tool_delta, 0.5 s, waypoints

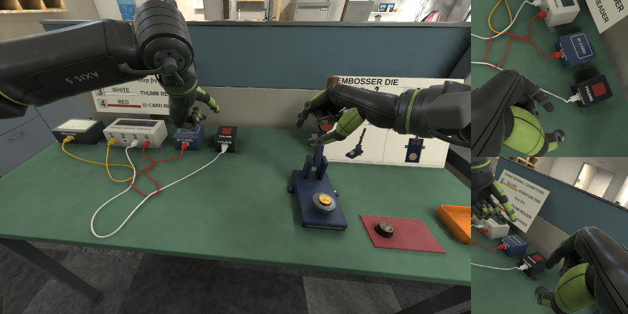R 139 188 311, -49 82 30, -36 -50 79, 15, tips 14 25 124, 15 68 125, 7 43 74, -10 41 66, -21 39 60. L -68 204 424, 57 62 54, 81 -55 -23, 16, tips 15 -25 124, 15 -68 125, 7 -43 74, -10 -40 66, -21 -39 59. Base. Head 5 39. Camera 453, 0 63 78, 100 0 0

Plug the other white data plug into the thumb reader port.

done
